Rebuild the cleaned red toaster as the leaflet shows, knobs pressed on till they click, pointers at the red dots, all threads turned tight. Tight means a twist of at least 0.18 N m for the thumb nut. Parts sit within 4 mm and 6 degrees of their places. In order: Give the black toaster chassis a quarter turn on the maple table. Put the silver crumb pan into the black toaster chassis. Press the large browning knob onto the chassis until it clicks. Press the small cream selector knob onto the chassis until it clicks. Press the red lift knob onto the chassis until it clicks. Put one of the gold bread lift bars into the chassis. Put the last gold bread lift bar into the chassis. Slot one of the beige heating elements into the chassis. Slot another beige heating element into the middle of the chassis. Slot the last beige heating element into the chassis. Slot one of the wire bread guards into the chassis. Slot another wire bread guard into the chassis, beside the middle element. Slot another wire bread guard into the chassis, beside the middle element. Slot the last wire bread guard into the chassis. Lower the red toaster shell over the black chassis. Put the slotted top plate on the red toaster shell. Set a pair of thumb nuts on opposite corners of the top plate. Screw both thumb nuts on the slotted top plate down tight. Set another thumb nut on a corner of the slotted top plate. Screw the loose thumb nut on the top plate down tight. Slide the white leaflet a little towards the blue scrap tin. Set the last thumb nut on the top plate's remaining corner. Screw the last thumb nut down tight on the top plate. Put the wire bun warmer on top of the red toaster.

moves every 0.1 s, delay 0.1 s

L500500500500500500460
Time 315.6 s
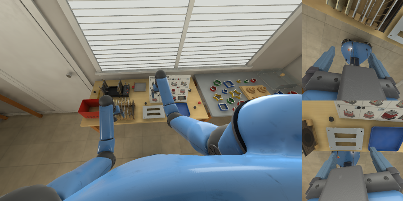C556 R514678384500600500596500527094e533638309 L431684335500600500596500527094e439649259

R506500493502501500500 L495501499501499500460
R514499484505502501500 L487502498503499501460
R523501474510504502500 L481503498503498500500
R530503467514506502500 L478504498500497500500
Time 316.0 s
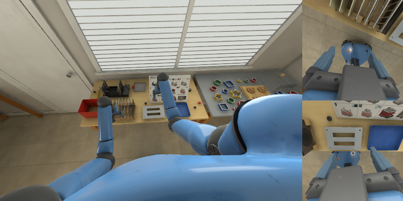C556 R522679376498599511597499522094e537645298 L424685334500600503596499530076e438650257

R530504465515506503500 L482505498498497500460
R527504466513505503500 L488505501498498500460
R521505472509504502500 L493504503499499500473
R513504480505503501500
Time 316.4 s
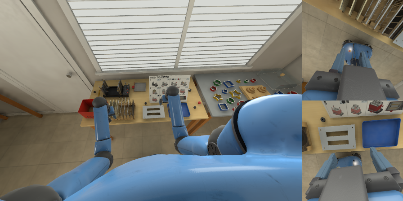C556 R532680364496596528599500516094e544653274 L420687335500600500595500532027e436649259

R506503489
R502501496
hold
hold
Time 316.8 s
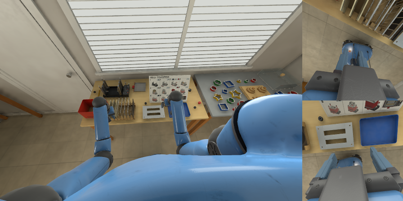C556 R533681360496596529599500514094e545653269 L420687335500600500595500532027e436649259

hold
B501500499
B504502496
B508504493
B512505489
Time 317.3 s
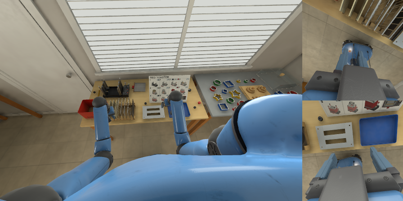C555 R533681361496596529599500514094e544653270 L419687335500600500595500532027e435649260

R499501502 B516506486
B520508483
B523510480
B526511477
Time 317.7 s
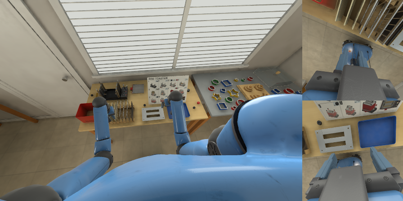C556 R533681360496596529599500514094e545653269 L420687335500600500595500532027e436649259

B528512474
B531513472
B533514470
B535514469
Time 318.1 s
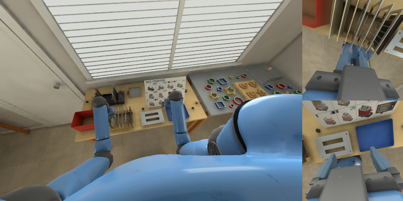C555 R533681361496596529599500514094e544653271 L420687335500600500595500532027e435649262

B536515468
B537515467
B537515466
B537515467
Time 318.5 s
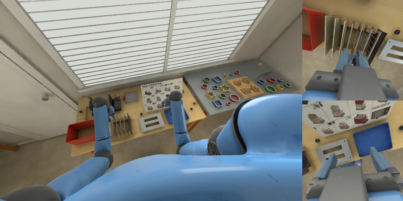C556 R534681360496596529599499514094e545653269 L420687335500600500595500532027e436649259

B537515467
B536514468
B534514469
B532514471
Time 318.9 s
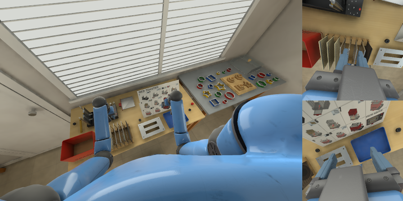C556 R534681360496596529599499514094e545653269 L420687335500600500595500532027e436649259

B531513473
B528511475
B525510478
B521509481
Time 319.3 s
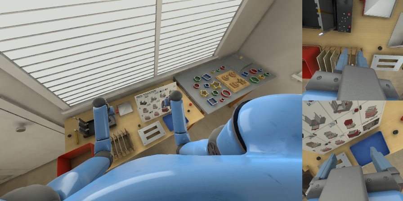C556 R534681360496596529599499514094e545653269 L420687335500600500595500532027e436649260

B518508483
B514506486
B511505491
B507503494
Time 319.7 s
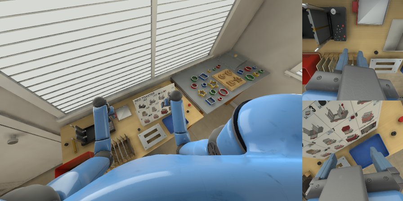C556 R534681360496596529599499514094e545653269 L420687334500600500595500532027e436649259

hold
hold
hold
hold
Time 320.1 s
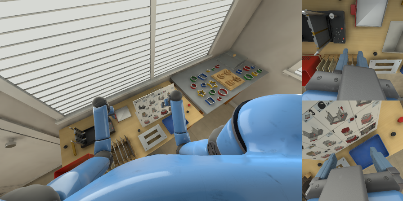C556 R533681360496596529599499514094e545653269 L420687335500600500595500532027e436649259

hold
hold
L488501498500499500500
L477503495501498500500
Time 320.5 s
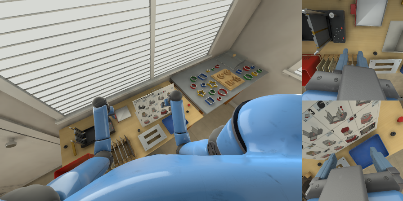C556 R533681360496596529599499514094e545653269 L418687334500600500595500532027e435649259

L467507493502495501500
L459510491502492501500
L456512491501491500500
L457513493500492500500
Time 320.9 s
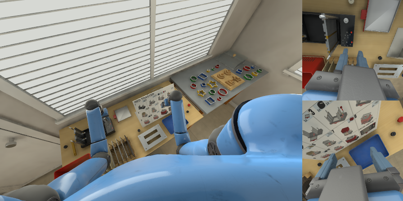C556 R533681360496596529599500514094e545653269 L403691331500600503591499541027e431649257

L462513494498494500500
L469512494498496500500
L478508494
L487505495
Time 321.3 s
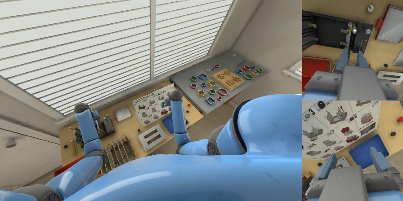C556 R534681360496596529599499514094e545653269 L388697328500600500588499548027e426648259

L494502497
hold
hold
L500500501499500500500
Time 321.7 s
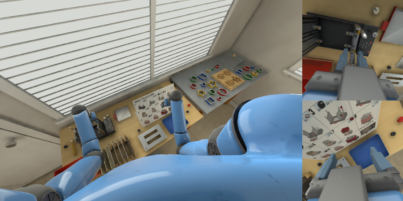C556 R533681360496596529599499514094e545653269 L385698328500600501588500548027e425648259

hold
L500499500500500500500
hold
L500502499
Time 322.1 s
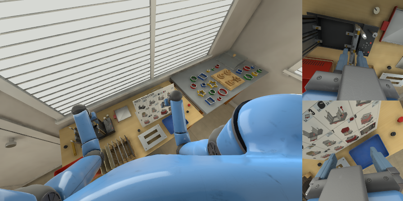C556 R534681360496596529599499514094e545653269 L385698328500600500588500548027e425648259

L501513500
L502524501
L502528501
L500527500501500500500
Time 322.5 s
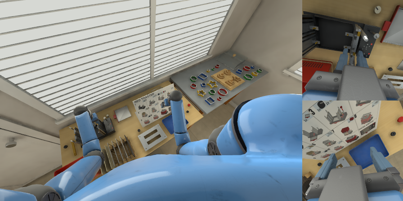C556 R533681360496596529599499514094e545653269 L385705328500600500588500548027e425648259

L500522500
L500516499
L500508500
hold
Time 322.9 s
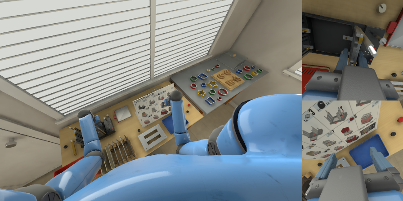C556 R533681360496596529599499514094e545653269 L385714328500600500588500548027e425648259

hold
L500499500500500500473
hold
hold
hold
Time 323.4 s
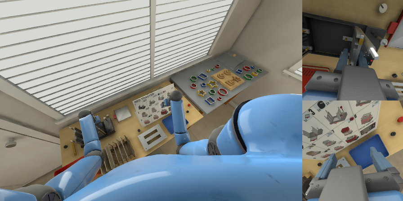C556 R533681360496596529599499514094e545653269 L386714328500600500588500548015e425648259

hold
hold
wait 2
L500493499
L500488499
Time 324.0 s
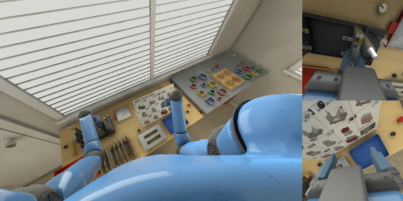C556 R533681360496596529599499514094e545653269 L386714328500600500588500548015e426648258

L499483501
L499481501
L500484500
L501484499
